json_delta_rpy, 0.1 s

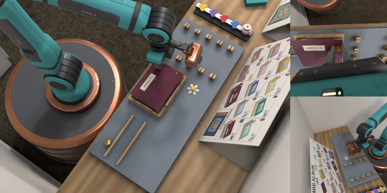R 488 -30 94, 0 0 -100, 22 98 0, 20. Base. Camera 584 -568 1140, -11 36 -93, 98 17 -5

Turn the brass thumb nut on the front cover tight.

{"arm": {"grip": 0.29}}
